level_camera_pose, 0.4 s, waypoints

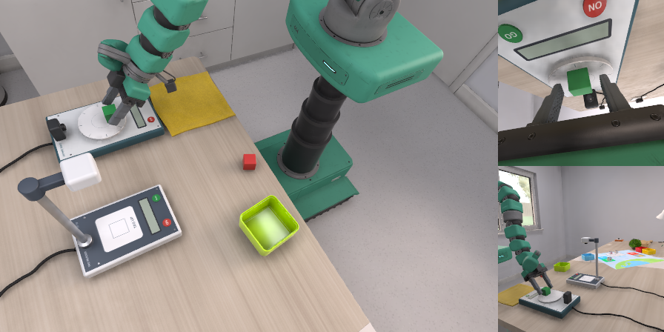R -264 617 513, -57 77 -28, 43 0 -90, 57. Camera 685, 10 85 52, 99 -11 0
R434654378443577472543500410057

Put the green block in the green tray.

R432656378442577472543500410057
